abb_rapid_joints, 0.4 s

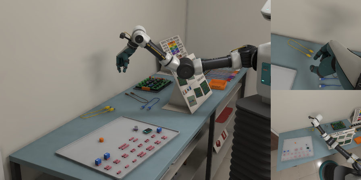R joints 73 36 59 4 -104 53, 572 -582 257, 21 27 -94, 25 -95 -21, 9, tips 15 30 125, 15 64 125, 6 44 74, -10 40 66, -21 39 60. Torso joints 280. Base. Camera 1424 951 722, -50 -81 -31, -85 52 0
MoveAbsJ [73.5,35.8,59.4,4.1,-103.8,53.4], vmax, fine, tool0;
g_MoveTo 8.8;
Set_thumb [15.1,30.1,124.8];
Set_index [15.3,64.0,125.4];
Set_middle [6.2,43.8,73.8];
Set_ring [-9.7,40.5,66.2];
Set_little [-21.4,38.9,59.7];
Set_torso [280.3];
Set_base [0.0,0.0,0.0];

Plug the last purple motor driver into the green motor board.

MoveAbsJ [66.1,22.2,62.1,-13.4,-103.2,70.3], vmax, fine, tool0;
g_MoveTo 8.1;
Set_thumb [15.3,30.1,124.8];
Set_index [15.2,63.8,125.3];
Set_middle [6.1,43.9,74.0];
Set_little [-21.2,38.9,59.7];
